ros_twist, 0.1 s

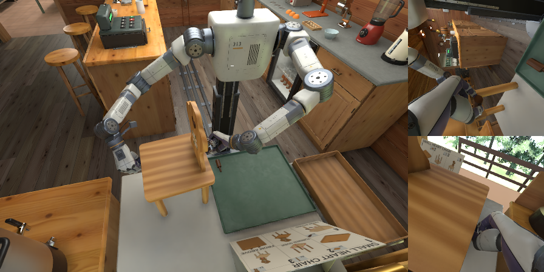R 454 -523 183, -4 33 -94, 99 15 1, 0, tips 34 65 102, 21 42 63, 5 40 64, -10 38 59, -22 37 55. L 419 -218 210, 7 -76 -64, 100 10 -1, 6, tips 16 -34 124, 15 -64 125, 6 -45 62, -10 -43 56, -22 -42 51. Base. Camera 937 -315 916, -65 10 -76, 16 99 -1

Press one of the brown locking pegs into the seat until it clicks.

right_twist: {linear: {x: 0.000, y: 0.000, z: 0.000}, angular: {x: 0.00, y: 0.00, z: 0.00}}
right_gripper: {position: 0.000}
right_thumb: {thumb_x: 0.000, thumb_y: 0.000, thumb_z: 0.000}
right_index: {index_x: 0.000, index_y: 0.000, index_z: 0.000}
right_middle: {middle_x: 0.000, middle_y: 0.000, middle_z: 0.000}
right_ring: {ring_x: 0.000, ring_y: 0.000, ring_z: 0.000}
right_little: {little_x: 0.000, little_y: 0.000, little_z: 0.000}
left_twist: {linear: {x: 0.001, y: -0.005, z: -0.001}, angular: {x: 0.00, y: 0.00, z: 0.00}}
left_gripper: {position: 0.000}
left_thumb: {thumb_x: 0.000, thumb_y: 0.000, thumb_z: 0.000}
left_index: {index_x: 0.000, index_y: 0.000, index_z: 0.000}
left_middle: {middle_x: 0.000, middle_y: 0.000, middle_z: 0.000}
left_ring: {ring_x: 0.000, ring_y: 0.000, ring_z: 0.000}
left_little: {little_x: 0.000, little_y: 0.000, little_z: 0.000}
cmd_vel: {linear: {x: 0.000, y: 0.000}, angular: {z: 0.00}}
